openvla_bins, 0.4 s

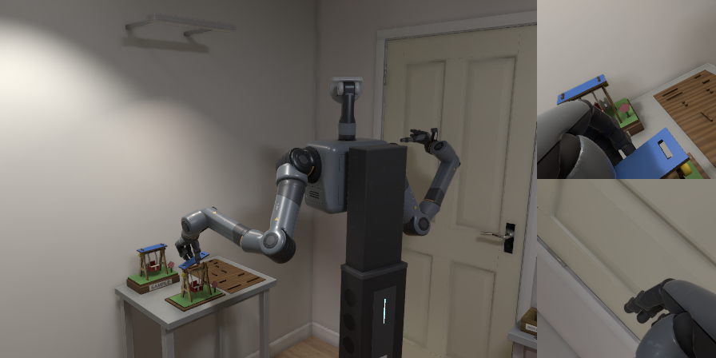R 643 -195 2017, -78 -14 61, 62 -34 71, 96, tips 17 -13 122, 29 106 123, 6 107 125, -18 107 121. L -292 310 1704, 18 91 37, 70 14 -70, 35, tips 16 -20 123, 26 -71 125, 6 -71 125, -14 -43 56. Base. Camera 776, 0 -98 -18

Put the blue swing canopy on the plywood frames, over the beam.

128 128 128 128 128 128 255 128 128 128 128 128 128 128 128 128 128 128 128 128 134 129 128 130 128 53 128 128 128 128 128 128 128 128 128 128 128 128 128 128 128
